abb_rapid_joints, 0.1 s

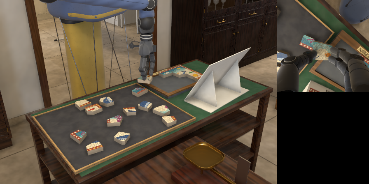R joints 84 59 -98 113 -80 -8 39, 651 -374 92, -1 -1 -100, -26 97 -1, 36, tips 0 -29 177, 15 30 179, -15 28 179. Torso joints 769. Camera 1422 -1535 710, -51 73 -46, 82 57 -2
MoveAbsJ [84.5,58.6,-98.1,113.1,-79.9,-8.0,38.9], vmax, fine, tool0;
g_MoveTo 36.1;
Set_thumb [0.0,-29.3,177.0];
Set_index [15.2,30.4,178.8];
Set_middle [-15.2,28.3,178.6];
Set_torso [768.7];

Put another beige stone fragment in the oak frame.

MoveAbsJ [83.6,53.0,-96.6,112.2,-80.7,-8.3,51.7], vmax, fine, tool0;
g_MoveTo 21.4;
Set_thumb [0.0,-16.6,173.2];
Set_index [15.2,19.3,175.9];
Set_middle [-15.2,19.2,175.8];
